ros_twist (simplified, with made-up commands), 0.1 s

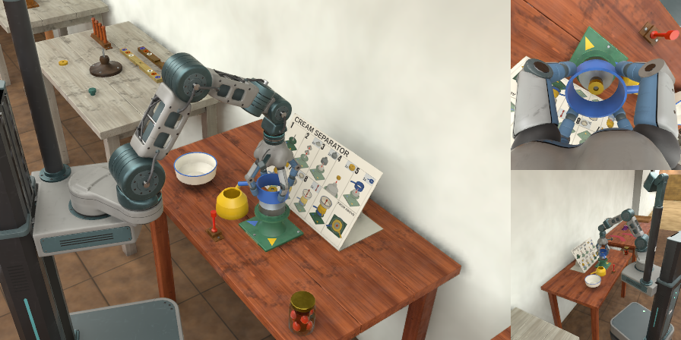R 554 0 169, -1 0 -100, -20 98 0, 91, tips 0 -55 157, 55 0 157, 0 56 158, -55 0 157. Base. Camera 197 -1358 1216, 18 80 -58, 98 -22 0

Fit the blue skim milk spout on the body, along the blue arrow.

twist: {linear: {x: 0.000, y: 0.001, z: -0.028}, angular: {x: 0.00, y: 0.00, z: -0.09}}
gripper: {position: 0.077}
thumb: {thumb_x: 0.000, thumb_y: 0.000, thumb_z: 0.000}
index: {index_x: 0.000, index_y: 0.000, index_z: 0.000}
middle: {middle_x: 0.000, middle_y: 0.000, middle_z: 0.000}
ring: {ring_x: 0.000, ring_y: 0.000, ring_z: 0.000}
cmd_vel: {linear: {x: 0.000, y: 0.000}, angular: {z: 0.00}}
